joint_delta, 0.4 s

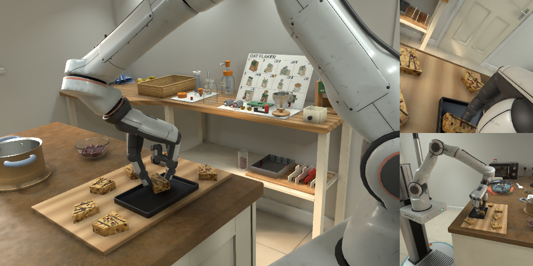R joints -30 29 94 -58 100 109, 552 151 45, 0 0 -100, -18 -98 0, 15, tips 21 42 176, 22 91 178, 9 64 89, -15 60 80, -31 59 72. Torso joints 530. Base. Camera -170 523 430, 78 -54 -32, -58 -81 -5

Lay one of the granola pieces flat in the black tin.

R500505505505488510504t500497500i500503500m500500500r500499500l501500500 B500500500
